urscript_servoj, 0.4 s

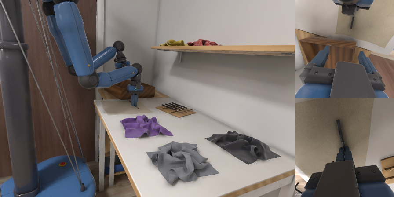R joints -13 10 95 0 -105 -69, 486 -118 15, 0 0 -100, 99 -13 0, 7. L joints -27 14 114 -5 -114 -74, 489 29 148, 25 -4 -97, -96 14 -26, 94. Torso joints 629. Base. Camera -46 -1047 336, 55 80 -25, 83 -54 8
servoj([-0.2350, 0.1794, 1.6504, 0.0027, -1.8293, -1.2006]) # right
rq_move(236) # right
servoj([-0.4690, 0.2371, 1.9924, -0.0892, -1.9821, -1.2907]) # left
rq_move(0) # left
set_torso([0.629])
set_base([0.000, 0.000, 0.0000])

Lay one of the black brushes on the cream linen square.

servoj([-0.2349, 0.1802, 1.6517, 0.0030, -1.8310, -1.2004]) # right
rq_move(190) # right
